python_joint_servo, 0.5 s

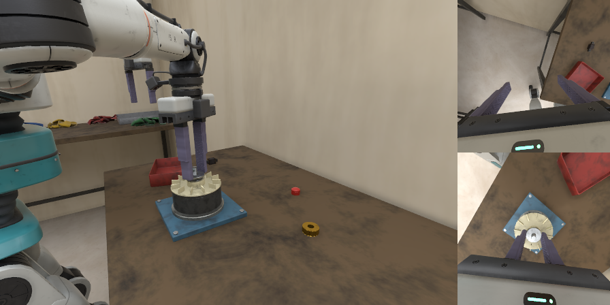R joints 66 99 -62 127 95 -91 -68, 298 -423 103, 0 0 -100, 99 13 0, 40. L joints 125 16 -113 76 125 -87 53, 500 80 239, 0 0 -100, 0 -100 0, 128. Torso joints 349. Base. Camera -35 -801 292, 74 61 -29, 63 -78 -5
right.servo_j([1.155, 1.725, -1.088, 2.214, 1.663, -1.592, -1.194])
right.gripper.move(0.040)
left.servo_j([2.175, 0.277, -1.976, 1.327, 2.184, -1.526, 0.916])
left.gripper.move(0.128)
torso.move(0.349)
base.move(0.000, 0.000, 0.000)

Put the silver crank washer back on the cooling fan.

right.servo_j([1.143, 1.726, -1.102, 2.218, 1.650, -1.569, -1.192])
right.gripper.move(0.051)
